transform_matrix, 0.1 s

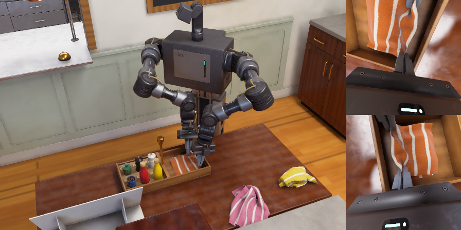R 431 110 34, 51 26 -82, 69 -69 21, 3. L 504 198 53, 14 -14 -98, -69 69 -20, 3. Base. Camera 1725 701 1272, -73 -38 -57, -43 90 -4
right matrix: 0.514 0.691 0.509 0.431 0.673 -0.692 0.260 0.110 0.532 0.209 -0.820 0.034; gripper: 0.003
left matrix: -0.707 -0.693 0.145 0.504 -0.707 0.692 -0.142 0.198 -0.002 -0.203 -0.979 0.053; gripper: 0.003
base: 0.000 0.000 0.000

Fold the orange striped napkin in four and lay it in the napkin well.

right matrix: 0.515 0.690 0.508 0.431 0.673 -0.693 0.259 0.110 0.531 0.209 -0.821 0.034; gripper: 0.018
left matrix: -0.707 -0.692 0.144 0.504 -0.707 0.692 -0.142 0.198 -0.002 -0.203 -0.979 0.053; gripper: 0.018
